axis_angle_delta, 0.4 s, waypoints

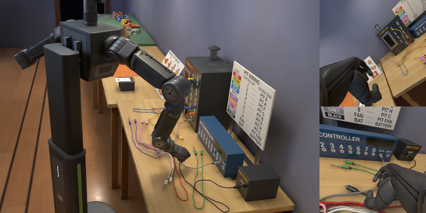R 277 -424 50, 41 29 -87, 57 -82 -1, 14, tips 14 21 90, 15 58 92, 5 37 62, -8 34 55, -18 33 50. L 300 399 345, 31 -14 -94, -85 40 -34, 13, tips 14 -21 90, 14 -57 92, 5 -36 62, -8 -34 55, -18 -33 50. Base. Camera -830 -1379 994, 64 65 -42, 73 -68 5

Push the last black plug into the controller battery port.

right position: 4.6 3.2 -2.2; rotation: -0.57 0.81 0.15 6.3; gripper: 1.4; thumb: 0.0 0.0 0.0; index: 0.0 -0.1 0.0; middle: 0.0 0.0 0.0; ring: 0.0 0.0 0.0; little: 0.0 0.0 -0.1
left position: -0.1 0.0 0.0; gripper: 1.3; thumb: 0.0 0.0 0.0; index: 0.0 0.0 0.0; middle: 0.0 0.0 0.0; ring: 0.0 0.0 0.0; little: 0.0 0.0 0.0
base: 0.0 0.0 0.0
